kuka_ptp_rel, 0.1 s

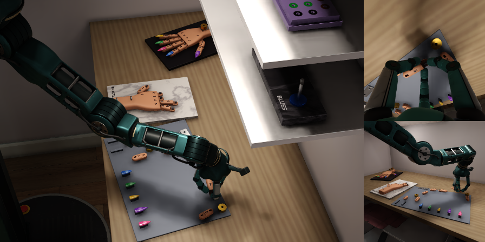R joints 32 48 46 35 -77 112, 597 -261 50, 0 -3 -100, -84 -54 2, 18, tips 0 -19 152, 14 8 152, -15 9 152. Torso joints 642. Base. Camera 336 -1238 1389, 12 69 -72, 99 -16 0

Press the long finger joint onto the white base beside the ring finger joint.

PTP_REL {A1 0.00, A2 -0.03, A3 0.07, A4 0.00, A5 -0.03, A6 0.02}
GRIP(2.9)
